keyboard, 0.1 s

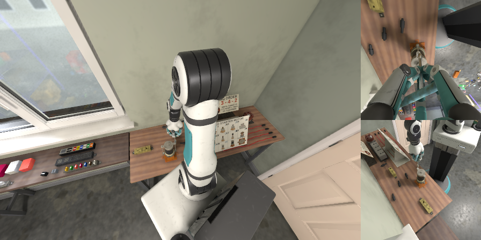R -40 692 454, -3 100 -9, -65 -9 -75, 2, tips 0 -9 146, 9 -3 146, 5 7 147, -5 7 146, -9 -3 146. Base. Camera 1008, 0 76 64, 100 0 0

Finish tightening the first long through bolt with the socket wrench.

> f2 q5 j1 z17
